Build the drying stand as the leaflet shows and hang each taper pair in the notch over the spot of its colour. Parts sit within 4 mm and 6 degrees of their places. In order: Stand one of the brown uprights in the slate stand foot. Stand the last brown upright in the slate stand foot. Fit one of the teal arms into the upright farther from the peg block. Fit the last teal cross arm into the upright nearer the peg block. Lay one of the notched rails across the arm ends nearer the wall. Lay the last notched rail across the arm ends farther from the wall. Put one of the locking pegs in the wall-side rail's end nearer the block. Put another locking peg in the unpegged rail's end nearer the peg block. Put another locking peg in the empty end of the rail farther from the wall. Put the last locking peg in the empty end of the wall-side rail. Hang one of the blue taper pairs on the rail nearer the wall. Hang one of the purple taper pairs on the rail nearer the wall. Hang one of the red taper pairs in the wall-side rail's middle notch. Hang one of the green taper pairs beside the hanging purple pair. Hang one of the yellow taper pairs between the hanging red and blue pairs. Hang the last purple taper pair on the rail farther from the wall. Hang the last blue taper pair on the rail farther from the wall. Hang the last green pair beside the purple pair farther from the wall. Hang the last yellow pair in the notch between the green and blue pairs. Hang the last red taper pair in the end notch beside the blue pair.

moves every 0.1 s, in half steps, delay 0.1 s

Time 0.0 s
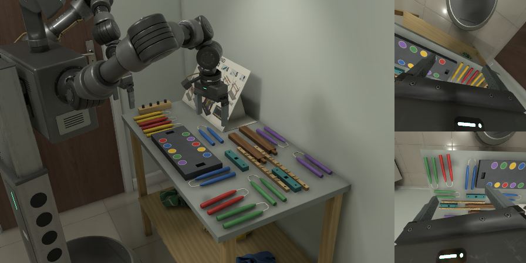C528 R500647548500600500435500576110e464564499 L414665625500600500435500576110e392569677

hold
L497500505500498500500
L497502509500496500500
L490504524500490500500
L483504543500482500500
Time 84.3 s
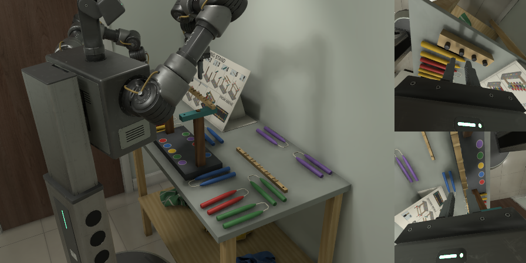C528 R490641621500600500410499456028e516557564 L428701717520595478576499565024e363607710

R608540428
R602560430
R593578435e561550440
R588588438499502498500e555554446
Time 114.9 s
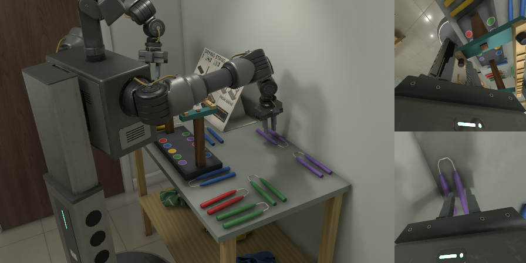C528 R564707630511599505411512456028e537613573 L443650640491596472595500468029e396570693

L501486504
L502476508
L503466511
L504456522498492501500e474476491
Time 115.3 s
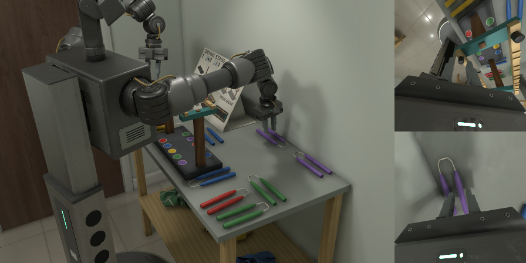C528 R564707630511599505411512456028e537613573 L443646641491596472595500468029e395569692

L502452535496482501500
L499460559496470501500
L497472582494460502495
L498496599494450500500
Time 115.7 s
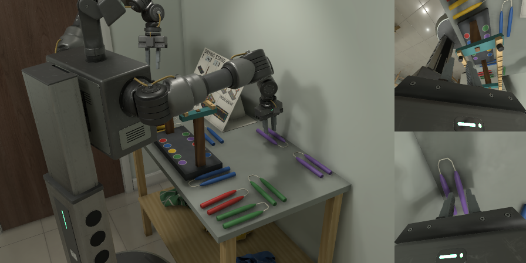C528 R564707630511599506411512456028e537613573 L444637651495595468599500485029e387565692

L497518603494444500500
L495538602492440500500
L497552595493438498500e441556532
L496562591493436496500e438560529
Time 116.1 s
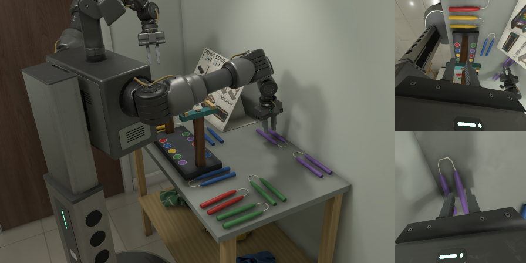C528 R564707630511599505411512456028e537613573 L444642673510592463596500527024e374574699

L495566587493438496500
L494570585494440495500
L494572583496440495500
L494576583496438493500
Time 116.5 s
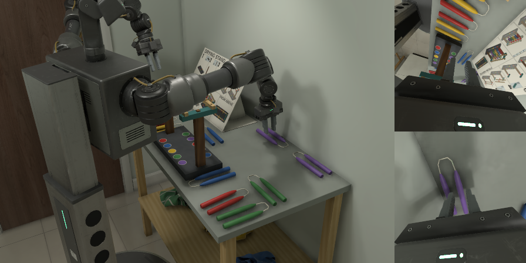C528 R564707630511599505411512456028e537613573 L443657693529590467574501568024e362587705

L491578582496440493500
L487584581498442492500
L488586579500444492500e461552501
L488592570500448494500
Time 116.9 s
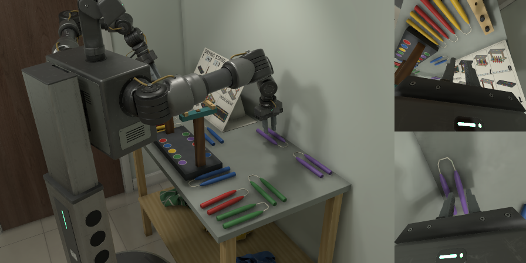C528 R564707630511599505411512456028e537613573 L441675711545587481537501593024e351602708

L489596560500456494500
L492586538501468496500
L497568518501480496500
L501546504
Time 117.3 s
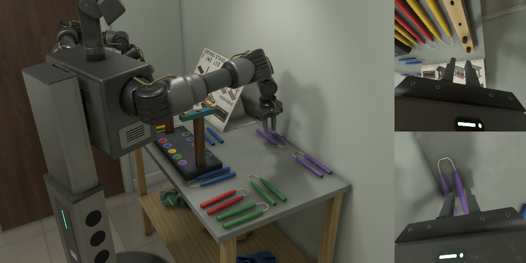C528 R564707630511599505411512456028e537613573 L438694722551586495509501600024e346613708

L502532499
L502518499500500500500
L500512500
hold
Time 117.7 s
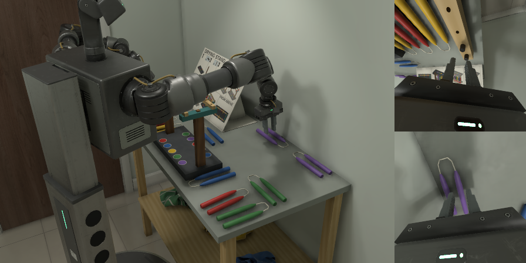C528 R564707630511599505411512456028e537613573 L439700722552585496507501600024e347617708

hold
hold
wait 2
L499504498500500500495
L499510498
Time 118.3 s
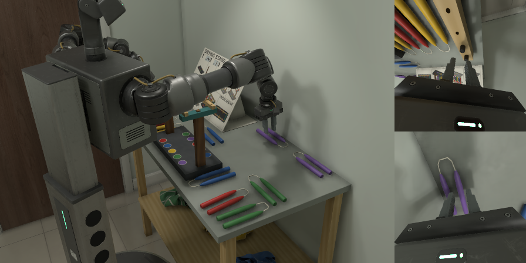C528 R564707630511599505411512456028e537613573 L439701722552585496507501600024e347617708

L500518500502500499500
L500522500
Re498500501 L498524499e507504502
L498524501
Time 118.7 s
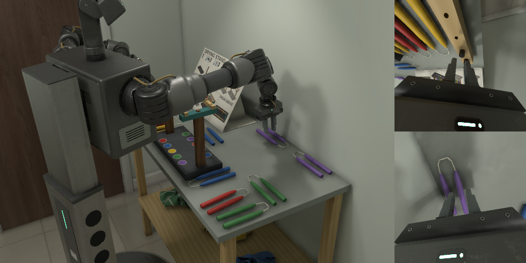C528 R564707630511599505411512456028e537613573 L438705722553585496507500600019e347619708

L500520500
L499518498
L500512500
L500506500
